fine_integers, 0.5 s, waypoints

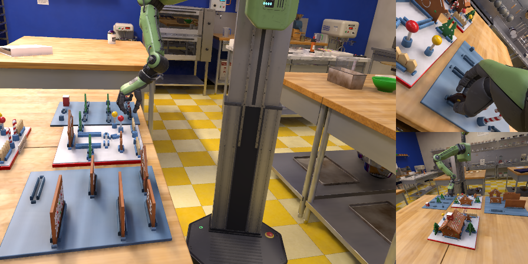R 138 -512 45, -13 -5 -99, 33 -94 0, 22, tips 15 28 125, 24 65 125, 6 65 125, -10 40 66. Base. Camera 1395 -171 471, -93 -4 -36, -8 99 8
13754,-51235,4513,30631,5213,-2141,2196,1501,2817,12464,2379,6524,12548,615,6501,12512,-990,3999,6559,0,0,0

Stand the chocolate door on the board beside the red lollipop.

13774,-51273,4530,30619,5216,-2138,591,1508,3710,12472,2385,5577,12560,615,5648,12523,-994,3984,6401,3,0,-2
